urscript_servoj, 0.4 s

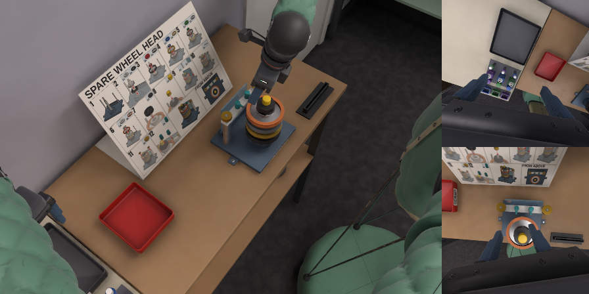R joints 91 30 -94 133 -108 88 96, 548 20 1092, 26 3 -97, 12 -99 0, 55. L joints -30 117 20 101 111 -73 19, 709 593 1185, 0 0 -100, 0 -100 0, 110. Torso joints 772. Camera 298 659 1903, 26 -47 -84, -88 -47 -1
servoj([1.5858, 0.5322, -1.6417, 2.3221, -1.8768, 1.5414, 1.6788]) # right
rq_move(128) # right
servoj([-0.5249, 2.0499, 0.3447, 1.7579, 1.9434, -1.2781, 0.3386]) # left
rq_move(0) # left
set_torso([0.772])

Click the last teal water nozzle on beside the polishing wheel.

servoj([1.6530, 0.4621, -1.5586, 2.4392, -1.7414, 1.6212, 1.8485]) # right
rq_move(77) # right
servoj([-0.5267, 2.0499, 0.3445, 1.7579, 1.9429, -1.2764, 0.3387]) # left
set_torso([0.773])
